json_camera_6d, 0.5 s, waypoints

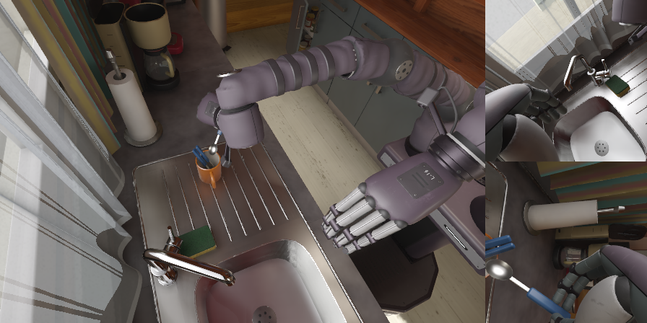R -53 -121 726, 23 -11 97, -91 -39 17, 8, tips 15 30 139, 24 53 140, 6 53 140, -9 37 57, -23 35 52. L 203 88 435, -3 58 82, 93 -30 24, 114, tips 15 24 137, 21 -109 141, 4 -109 141, -13 -110 136, -28 -111 118. Camera 1608, 3 -58 -82
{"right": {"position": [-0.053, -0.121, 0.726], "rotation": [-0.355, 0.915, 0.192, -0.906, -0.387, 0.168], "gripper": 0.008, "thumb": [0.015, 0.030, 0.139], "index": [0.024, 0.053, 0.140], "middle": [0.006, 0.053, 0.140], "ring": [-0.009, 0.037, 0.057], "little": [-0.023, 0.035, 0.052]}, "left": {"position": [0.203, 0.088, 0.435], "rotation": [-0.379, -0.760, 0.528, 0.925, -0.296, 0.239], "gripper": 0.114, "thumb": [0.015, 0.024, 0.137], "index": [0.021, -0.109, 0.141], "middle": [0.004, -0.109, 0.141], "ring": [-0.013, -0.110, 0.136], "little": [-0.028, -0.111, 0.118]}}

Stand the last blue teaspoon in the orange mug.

{"right": {"position": [-0.093, -0.103, 0.671], "rotation": [-0.091, 0.825, 0.558, -0.986, 0.003, -0.165], "gripper": 0.000, "thumb": [0.017, 0.052, 0.132], "index": [0.021, 0.043, 0.135], "middle": [0.005, 0.041, 0.135], "ring": [-0.009, 0.037, 0.057], "little": [-0.023, 0.035, 0.052]}, "left": {"position": [0.204, 0.089, 0.435], "rotation": [-0.379, -0.761, 0.527, 0.925, -0.295, 0.239], "gripper": 0.114, "thumb": [0.015, 0.024, 0.137], "index": [0.021, -0.109, 0.141], "middle": [0.004, -0.109, 0.141], "ring": [-0.013, -0.110, 0.136], "little": [-0.028, -0.111, 0.118]}}
